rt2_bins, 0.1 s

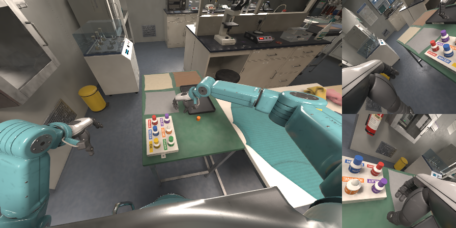R 563 -129 932, 0 0 -100, 68 73 0, 38, tips 15 20 124, 21 73 125, 4 73 126. L 379 254 1020, 0 0 -100, -100 0 0, 96, tips 15 12 123, 21 -106 124, 4 -106 125. Base. Head -8 50. Camera 123 -11 1426, 64 -9 -77, -14 -99 0

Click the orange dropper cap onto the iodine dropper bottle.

0 129 114 127 128 128 128 154 128 128 128 128 128 128 128 128 128 128 128 128 128 128 128 0 128 128 128 128 128 128 128 128 128 128 128 128 128 128
